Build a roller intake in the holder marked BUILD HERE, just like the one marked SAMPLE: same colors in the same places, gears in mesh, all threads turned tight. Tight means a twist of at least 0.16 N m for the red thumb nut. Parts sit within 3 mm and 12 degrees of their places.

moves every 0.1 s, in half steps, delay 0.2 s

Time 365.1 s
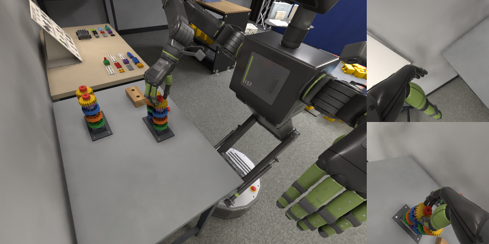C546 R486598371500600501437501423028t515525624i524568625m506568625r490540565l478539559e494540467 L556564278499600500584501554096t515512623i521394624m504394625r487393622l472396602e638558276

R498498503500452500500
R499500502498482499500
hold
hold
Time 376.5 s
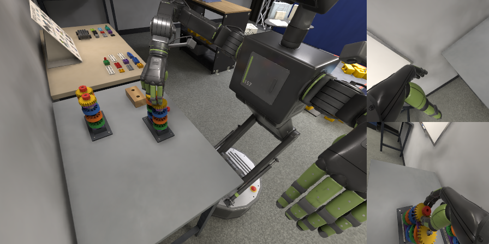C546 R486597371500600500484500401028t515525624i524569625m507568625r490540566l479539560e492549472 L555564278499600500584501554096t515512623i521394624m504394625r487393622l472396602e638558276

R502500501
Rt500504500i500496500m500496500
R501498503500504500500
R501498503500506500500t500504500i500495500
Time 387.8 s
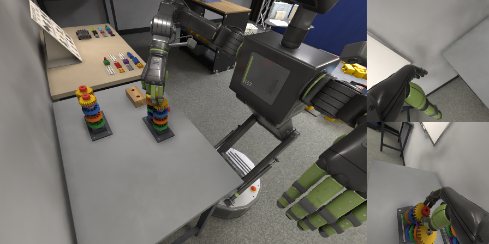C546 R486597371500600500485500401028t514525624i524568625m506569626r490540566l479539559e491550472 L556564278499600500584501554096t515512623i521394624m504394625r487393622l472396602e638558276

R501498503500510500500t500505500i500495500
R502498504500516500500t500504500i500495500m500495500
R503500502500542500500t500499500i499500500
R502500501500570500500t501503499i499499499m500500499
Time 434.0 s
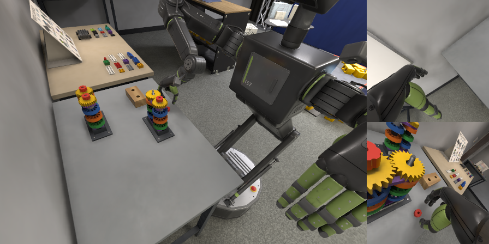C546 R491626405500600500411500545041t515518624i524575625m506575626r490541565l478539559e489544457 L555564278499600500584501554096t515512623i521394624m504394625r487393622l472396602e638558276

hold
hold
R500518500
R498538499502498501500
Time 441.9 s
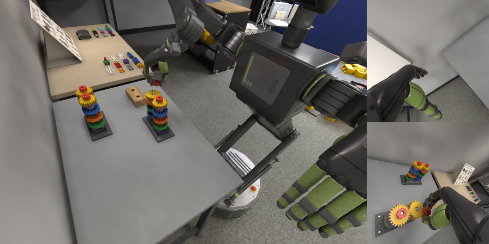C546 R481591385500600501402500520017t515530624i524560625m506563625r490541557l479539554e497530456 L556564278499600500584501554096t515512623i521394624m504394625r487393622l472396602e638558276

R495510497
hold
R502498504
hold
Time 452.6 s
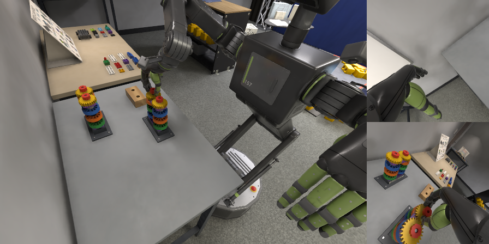C546 R478597382499600500422499563026t515526624i523566625m507569625r490541559l478540553e496529440 L556564278499600500584501554096t515512623i521394624m504394625r487393622l472396602e638558276

R505498503500392500500r500500504
R505498503500394500500l500500502
R504498505500398500500r500500502
R503500507500402500500l501500502e508552582
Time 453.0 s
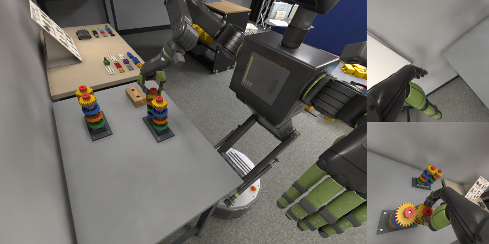C546 R479597382500600501401500485028t515526624i523568625m507569625r490540564l478540557e495534461 L556564278499600500584501554096t515512623i521394624m504394625r487393622l472396602e638558276

R501498506498408499500
R500498504499414497500
R500498504501426498500
R499498502498458499500
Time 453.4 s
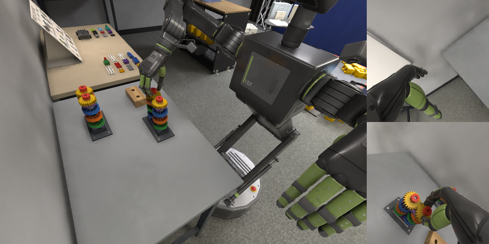C546 R480597382499600501438500422028t515526624i523568625m507569625r490540566l479539559e496545478 L555564278499600500584501554096t515512623i521394624m504394625r487393622l472396602e638558276

hold
hold
R502498501500504500500t500502500i500498500m499498500
R502500501500508500500t500504500i500495500m499495500
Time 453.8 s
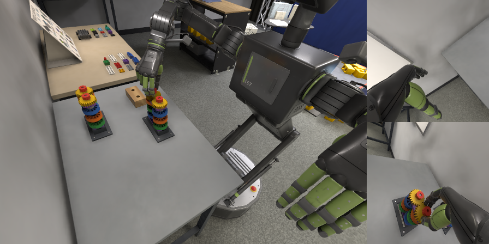C546 R479597382499600500468500405028t515526624i523568625m507569625r490540566l479539559e496550481 L555564278499600500584501554096t515512623i521394624m504394625r487393622l472396602e638558276

R502500501500510500500t500504500m500495500
R501498503500514500500t500504500i500495500m500495500
R502498501500540500500t500499500i500495500m501500500e504476490
R502498501500568500500i500495500
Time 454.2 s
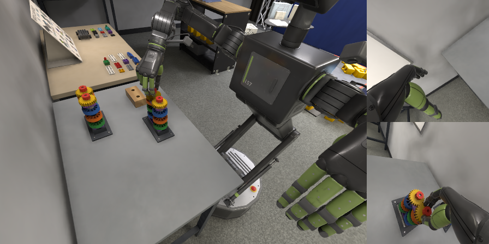C546 R479597382499600500464500407021t515528624i523564625m506565625r490540566l479539559e496550481 L555564278499600500584501554096t515512623i521394624m504394625r487393622l472396602e638558276

R502498501500586500500i500497500e493468458
R500500500500594500500t501506499i500499499m499496499r500500499
R498500499500600500500t501511498i499497499m499493498r500500497l500500498
R497498498499604502500t501514496i499496498m499492497
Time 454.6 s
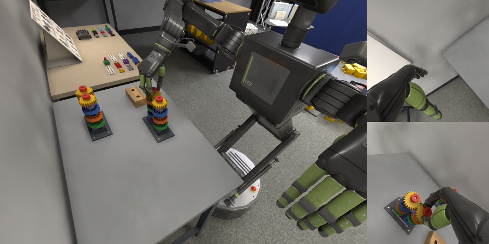C546 R479597382500600501427500432020t515527624i524559626m507565626r490540566l479539559e496544476 L556564278499600500584501554096t515512623i521394624m504394625r487393622l472396602e638558276

R498498499499608502500t501512497r500500497l501500497
R499498502498608499500t501512497i500495498m500492497r500500497e507456394
R499498502498608499500t501511497l501501498
R500498504500608500500r500500497l500500498
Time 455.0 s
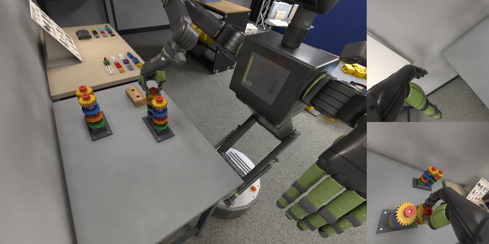C546 R479597382499600500400499503015t515531624i523559625m506564625r490540563l479540557e494535457 L555564278499600500584501554096t515512623i521394624m504394625r487393622l472396602e638558276

R500498504501608498500i499496499l500500498e509490416
R500498504500606500500r500500497l500500498
R500498504500606500500e505508442
R500500504500606500500r500501497l500501498
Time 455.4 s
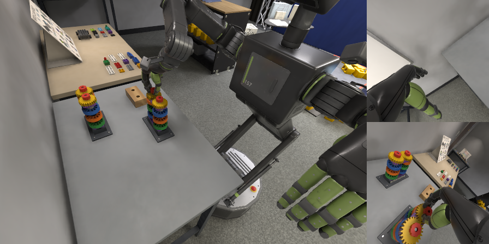C546 R478597382500600500434500575015t515531624i524558625m507564625r490540560l479540554e496530437 L556564278499600500584501554096t515512623i521394624m504394625r487393622l472396602e638558276

R500498504499606502500
R500498507497604501500
R501498506498574499500r500501499l500501499
R500498504500532500500
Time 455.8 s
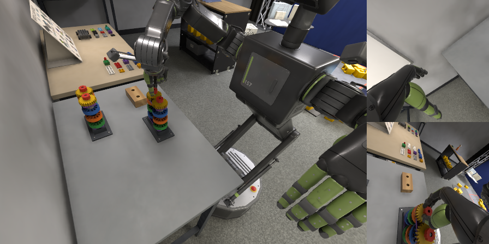C546 R478597382499600501509499600015t515531624i524558625m507564626r490541557l479541552e496533427 L556564278499600500584501554096t515512623i521394624m504394625r487393622l472396602e638558276

R501498503t501510497r499502499
Rt501507498i499498499m499493498
hold
hold
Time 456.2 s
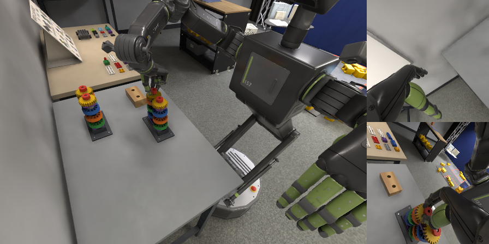C546 R478597383499600501542499591015t515531624i524558625m507564626r490542556l478542551e494536427 L556564278499600500584501554096t515512623i521394624m504394625r487393622l472396602e638558276

R501498503500496500500t500505499i500499500m500496499
R501498503500486500500t500501500m500499500
R502498501500458500500t500498500i500502500m500502500e507488500
R502498501500428500500t500496500i500504500m500504500
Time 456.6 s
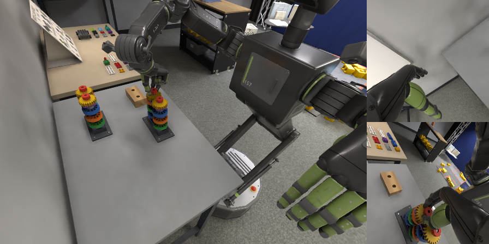C546 R478597383499600501541499591016t515530624i523559625m506564626r490543556l478542551e494536426 L556564278499600500584501554096t515512623i521394624m504394625r487393622l472396602e638558276

R502498501500406500500t500496500i500505500m500505500
R502498501500396500500e507478528
R502498501500394500500t500499500
R503498499500394500500i500504500m500500499r500499502l500500502
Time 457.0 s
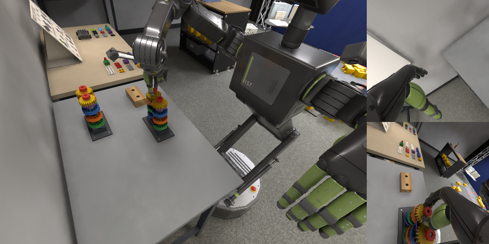C546 R478597382499600501492499600023t515526624i523562625m506567626r490543556l478542551e495533428 L556564278499600500584501554096t515512623i521394624m504394625r487393622l472396602e638558276

R503498499500394500500r500498506l501498505e501490564
R503498499500392500500r500499504l500499503
R503498502502392501500i500502500r500499503l501498505
R505498503502394501500r500500502l500499504
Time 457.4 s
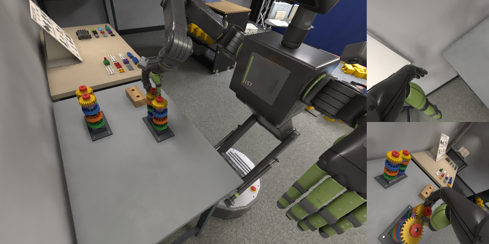C546 R478597382500600500422500563027t515525624i523566625m506569625r490541558l478541553e496529440 L556564278499600500584501554096t515512623i521394624m504394625r487393622l472396602e638558276

R505498503501394498500e499534605
R504498505501392498500r500500502
R503500507500396500500r500500502l501500501
R501500506500402500500r500500502e507552584
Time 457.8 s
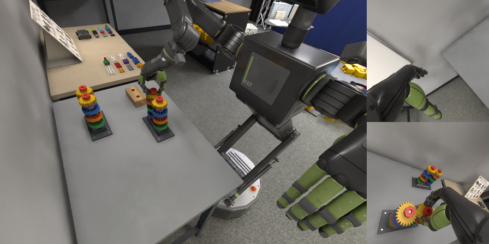C546 R479597381500600501401500486028t515525624i523568625m506569625r490541562l478539558e495534461 L556564278499600500584501554096t515512623i521394624m504394625r487393622l472396602e638558276

R502498504498408499500r500500502
R501498503499414497500r500500502
R500500504499428497500
R498498503498460499500
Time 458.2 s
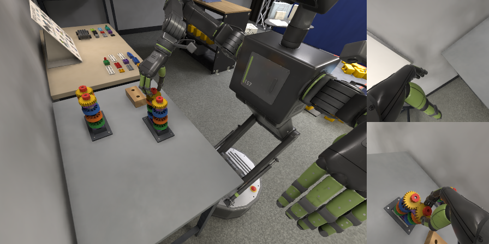C546 R480597382499600501438500422028t515525624i523568625m506569625r490541565l479539559e496545478 L555563278499600500584501554096t515512623i521394624m504394625r487393622l472396602e638558276

hold
R502498501500498500500
hold
hold
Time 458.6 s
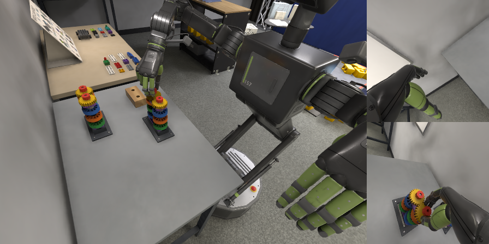C546 R479597382499600500468500405028t515525624i523568625m506569625r490541566l479539559e496550481 L555564278499600500584501554096t515512623i521394624m504394625r487393622l472396602e638558276

R502498501500504500500t500504500i500497500m500496500
R502498501500506500500
R502498501500508500500t500504500i500496500m500495500
R502498501500516500500t500504500i500496500m500495500
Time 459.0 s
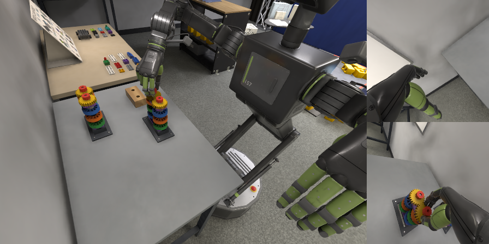C546 R479597382499600500466500406025t515527624i523567625m506567625r490541566l479539559e496550481 L555564278499600500584501554096t515512623i521394624m504394625r487393622l472396602e638558276

R502498501500542500500t500499500m500501500e504476490
R502500501500568500500i500496500m500501500
R500500500500584500500i500496501e493468458
R498498499500594500500i500496500
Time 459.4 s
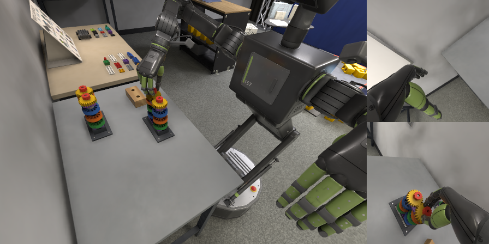C546 R479597382500600501445500416021t515528625i523563625m506565626r490541566l479539559e496547480 L555564278499600500584501554096t515512623i521394624m504394625r487393622l472396602e638558276

R498498499497600501500t500502500i500501500m500498500
R498498499499604502500t500507499i500499499m500496499r500500499l500500499
R497498501500608500500t501513497i499497498m500494498r500500497l500500497
R497498501500608500500t501513496i499495498m500493497e504456390
